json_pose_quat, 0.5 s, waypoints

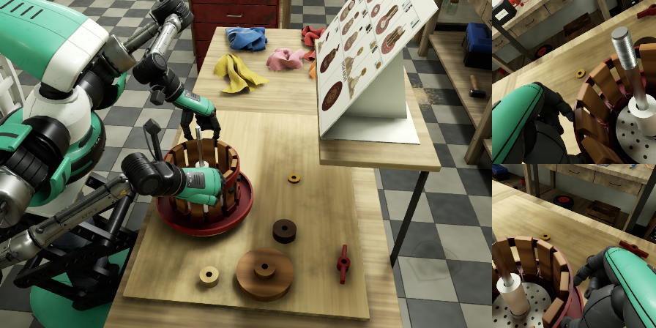R 489 -188 166, -10 49 -87, 97 22 1, 26, tips 9 19 124, 14 76 125, 6 43 72, -10 41 64, -21 39 58. L 450 -7 164, 3 -9 -100, -97 -23 -1, 27, tips 9 -18 124, 15 -76 125, 6 -43 72, -10 -41 65, -21 -39 58. Base. Camera 658 -841 826, -9 75 -66, 99 11 -1
{"right": {"position": [0.489, -0.188, 0.166], "rotation": [0.199, -0.601, -0.756, -0.166], "gripper": 0.026, "thumb": [0.009, 0.019, 0.124], "index": [0.014, 0.076, 0.125], "middle": [0.006, 0.043, 0.072], "ring": [-0.010, 0.041, 0.064], "little": [-0.021, 0.039, 0.058]}, "left": {"position": [0.450, -0.007, 0.164], "rotation": [0.025, 0.783, -0.621, 0.038], "gripper": 0.027, "thumb": [0.009, -0.018, 0.124], "index": [0.015, -0.076, 0.125], "middle": [0.006, -0.043, 0.072], "ring": [-0.010, -0.041, 0.065], "little": [-0.021, -0.039, 0.058]}, "base": [0.000, 0.000, 0.000]}

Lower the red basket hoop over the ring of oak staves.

{"right": {"position": [0.487, -0.185, 0.149], "rotation": [0.200, -0.600, -0.756, -0.167], "thumb": [0.015, 0.019, 0.124], "index": [0.015, 0.075, 0.125], "middle": [0.006, 0.044, 0.072]}, "left": {"position": [0.449, -0.009, 0.148], "rotation": [0.026, 0.782, -0.621, 0.041], "gripper": 0.025, "thumb": [0.016, -0.019, 0.124], "index": [0.016, -0.075, 0.125], "little": [-0.021, -0.039, 0.057]}}
